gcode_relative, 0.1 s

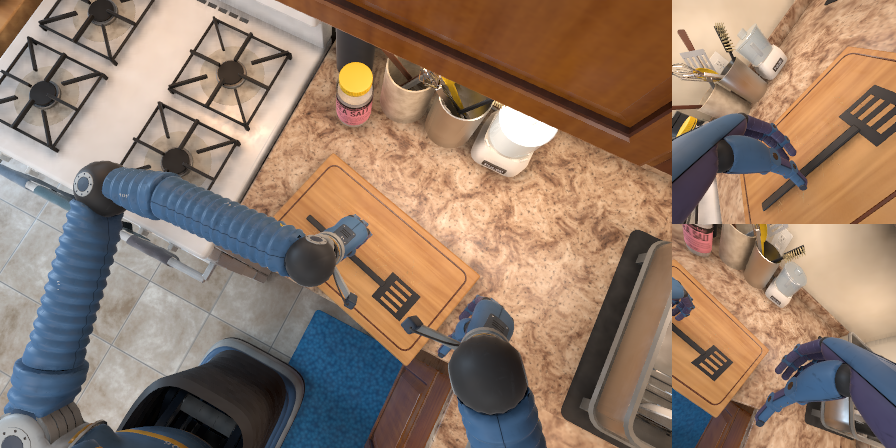R 623 -386 281, -26 2 -97, 93 -26 -26, 56, tips 15 5 144, 23 77 142, 6 77 142, -10 78 137. L 693 -146 84, -8 3 -100, -96 26 8, 29, tips 15 -19 144, 23 -63 142, 6 -63 142, -10 -64 137. Camera 563 -197 1049, 17 10 -98, 46 -89 -1

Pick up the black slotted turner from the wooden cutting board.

T1 G91 G1 X0.0 Y0.0 Z0.0 A0.0 B0.0 C0.0 S56.8
T2 G91 G1 X-0.2 Y-0.1 Z-0.6 A0.0 B0.0 C0.0 S28.7
